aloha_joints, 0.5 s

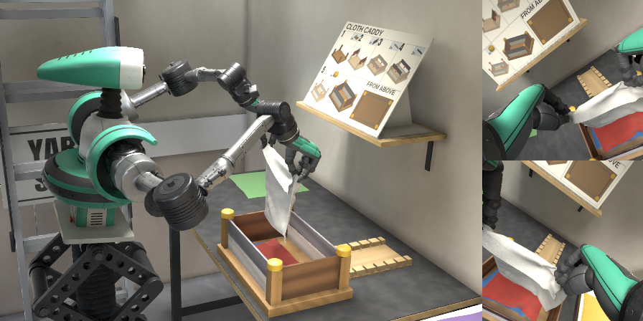R joints 104 85 -70 114 -90 79 -150, 468 -339 1120, -2 12 -99, 100 3 -2, 0, tips 18 41 122, 24 47 125, 6 44 123, -10 43 56, -22 42 51. L joints 124 -4 -84 78 79 -93 86, 457 -173 1160, 0 -6 -100, -100 -4 1, 0, tips 14 -39 125, 24 -49 125, 7 -51 127, -10 -43 56, -22 -42 51. Torso joints 242. Base. Camera -215 -1569 1660, 37 87 -34, 92 -38 2
[2.163, -0.074, -1.461, 1.369, 1.376, -1.629, 1.492, 0.00, 0.014, -0.039, 0.125, 0.024, -0.049, 0.125, 0.007, -0.051, 0.127, -0.010, -0.043, 0.056, -0.022, -0.042, 0.051, 1.817, 1.485, -1.226, 1.981, -1.568, 1.382, -2.614, 0.00, 0.018, 0.041, 0.122, 0.024, 0.047, 0.125, 0.006, 0.044, 0.123, -0.010, 0.043, 0.056, -0.022, 0.042, 0.051, 0.242, 0.000, 0.000, 0.000]

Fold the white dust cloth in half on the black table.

[2.112, -0.119, -1.506, 1.430, 1.323, -1.600, 1.602, 0.00, 0.020, -0.083, 0.100, 0.017, -0.029, 0.115, 0.003, -0.029, 0.112, -0.011, -0.043, 0.056, -0.021, -0.042, 0.051, 1.738, 1.626, -1.272, 2.064, -1.575, 1.242, -2.669, 0.00, 0.020, 0.071, 0.105, 0.017, 0.028, 0.115, 0.004, 0.030, 0.113, -0.010, 0.043, 0.056, -0.021, 0.041, 0.051, 0.242, 0.000, 0.000, 0.000]
